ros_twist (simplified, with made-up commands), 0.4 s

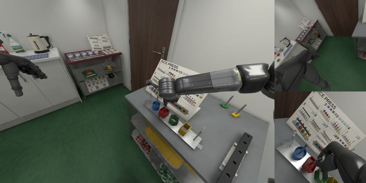R 512 -232 117, 4 -4 -100, 70 -72 5, 0, tips 15 36 124, 16 56 126, 7 45 65, -10 42 57, -22 41 52. L 472 370 324, 0 0 -100, -100 0 0, 96, tips 15 12 123, 21 -106 124, 4 -106 125, -13 -107 122, -28 -104 102. Base. Head -6 33. Camera 134 -8 527, 78 -8 -62, -10 -100 1

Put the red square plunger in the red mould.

right_twist: {linear: {x: 0.000, y: 0.000, z: -0.005}, angular: {x: 0.00, y: 0.00, z: 0.00}}
right_gripper: {position: 0.003}
right_thumb: {thumb_x: -0.002, thumb_y: -0.026, thumb_z: 0.007}
right_index: {index_x: -0.002, index_y: 0.024, index_z: 0.006}
right_middle: {middle_x: 0.000, middle_y: 0.000, middle_z: 0.000}
right_ring: {ring_x: 0.000, ring_y: 0.000, ring_z: 0.000}
right_little: {little_x: 0.000, little_y: 0.000, little_z: 0.000}
left_twist: {linear: {x: 0.000, y: 0.000, z: 0.000}, angular: {x: 0.00, y: 0.00, z: 0.00}}
left_gripper: {position: 0.096}
left_thumb: {thumb_x: 0.000, thumb_y: 0.000, thumb_z: 0.000}
left_index: {index_x: 0.000, index_y: 0.000, index_z: 0.000}
left_middle: {middle_x: 0.000, middle_y: 0.000, middle_z: 0.000}
left_ring: {ring_x: 0.000, ring_y: 0.000, ring_z: 0.000}
left_little: {little_x: 0.000, little_y: 0.000, little_z: 0.000}
cmd_vel: {linear: {x: 0.000, y: 0.000}, angular: {z: 0.000}}
head: {pan: 0.00, tilt: 0.00}
